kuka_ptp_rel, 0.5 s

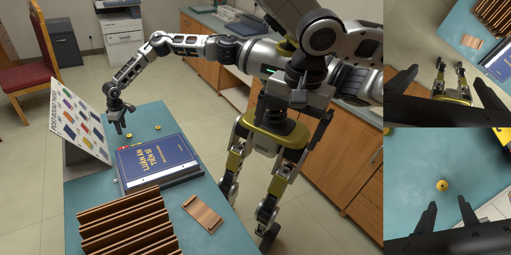R joints 81 78 -114 69 -78 59 -135, 369 -571 55, 0 2 -100, 83 55 1, 42. L joints 129 35 -99 100 -56 98 -115, 383 128 433, 0 0 -100, 0 -100 0, 110. Torso joints 477. Base. Camera 802 208 755, -60 -48 -64, -63 77 1

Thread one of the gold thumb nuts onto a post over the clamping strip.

R: PTP_REL {A1 3.18, A2 6.16, A3 0.84, A4 11.74, A5 -8.00, A6 1.86, A7 7.97}
L: PTP_REL {A1 -0.02, A2 -0.05, A3 -0.01, A4 -0.05, A5 -0.01, A6 0.00, A7 -0.01}
